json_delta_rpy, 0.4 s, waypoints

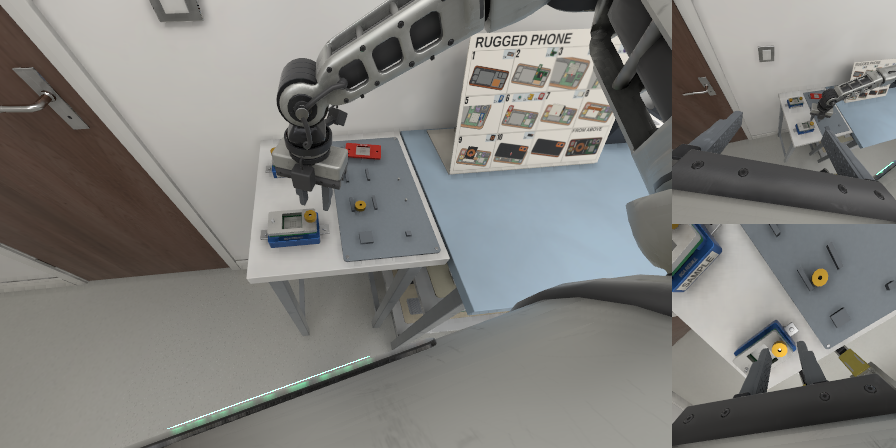R 410 -73 959, 0 0 -100, -57 -82 0, 36. L 259 258 1410, 71 -40 -58, -55 -83 -10, 110. Base. Head -17 56. Camera 108 -21 1329, 53 -17 -83, -30 -95 0

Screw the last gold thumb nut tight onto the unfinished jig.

{"right": {"position": {"x": 8.4, "y": -41.1, "z": -7.1}, "rotation": {"roll": -0.1, "pitch": 0.1, "yaw": 42.0}, "grip": 0.36}, "left": {"position": {"x": 0.2, "y": -0.2, "z": 0.0}}}
